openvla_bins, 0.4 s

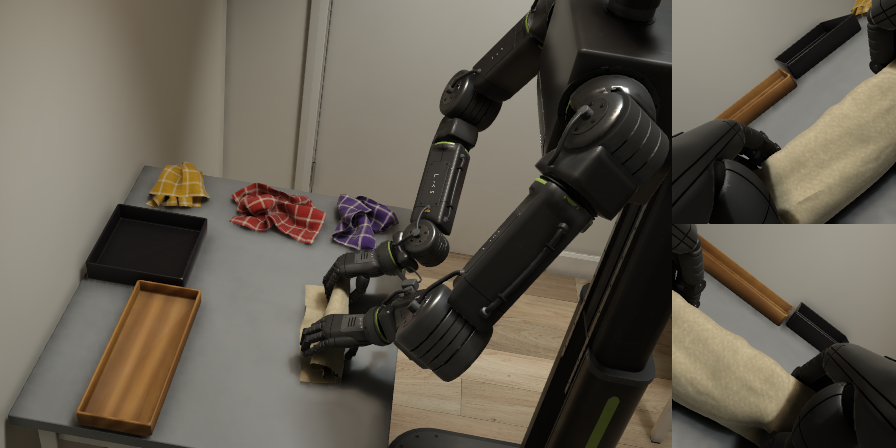R 2 139 1556, -39 76 51, -92 -37 -14, 11, tips 13 25 104, 18 49 105, 4 47 104, -11 46 102, -24 44 91. L -11 216 1460, -30 64 71, 94 33 10, 62, tips 13 -3 105, 18 -77 106, 3 -78 105, -10 -78 103, -24 -79 90. Base. Camera 1111, 11 -77 -63

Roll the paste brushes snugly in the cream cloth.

128 128 128 128 128 128 1 128 128 128 128 128 128 128 128 128 128 128 128 128 128 128 128 128 128 128 128 128 201 128 128 128 128 128 128 128 128 128 128 128 128 128 128 128 128 128 128
